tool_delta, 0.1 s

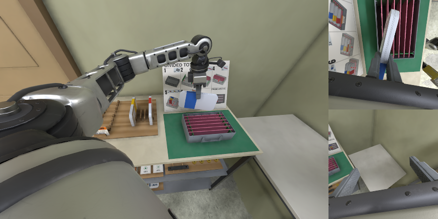R 470 -56 -52, 55 50 68, 83 -39 -38, 110. L 161 303 426, 17 99 -3, -17 0 -99, 14. Base. Head 42 43. Camera 503, 0 68 73, 100 0 0

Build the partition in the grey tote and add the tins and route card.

R500500500 L531499523503500482486 B500500500 E499500
